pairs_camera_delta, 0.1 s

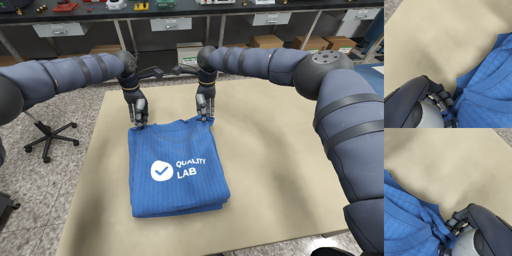R 43 -39 662, 8 99 12, -9 -12 99, 23, tips 15 28 124, 21 65 125, 4 66 125, -13 66 121, -28 67 110. L -192 -17 643, 0 99 13, 0 13 -99, 23, tips 15 -28 124, 21 -66 126, 4 -65 125, -12 -66 122, -27 -67 109. Base. Head -7 49. Camera 546, 0 -66 -75

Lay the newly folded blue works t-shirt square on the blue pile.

R: position x=-1 y=-5 z=+4 rotation rx=+3.0 ry=+0.0 rz=+0.0 grip=-1 thumb thumb_x=+0 thumb_y=+0 thumb_z=+0 index index_x=+0 index_y=+1 index_z=+0 middle middle_x=+0 middle_y=+1 middle_z=+0 ring ring_x=+0 ring_y=-1 ring_z=+0 little little_x=+0 little_y=+0 little_z=+0 | L: position x=-1 y=-5 z=+4 rotation rx=+2.5 ry=+0.0 rz=+0.0 grip=-1 thumb thumb_x=+0 thumb_y=+0 thumb_z=+0 index index_x=+0 index_y=+0 index_z=+0 middle middle_x=+0 middle_y=+0 middle_z=+1 ring ring_x=+0 ring_y=+0 ring_z=+0 little little_x=+0 little_y=+0 little_z=+0 | head pan=+0.1 tilt=+0.0
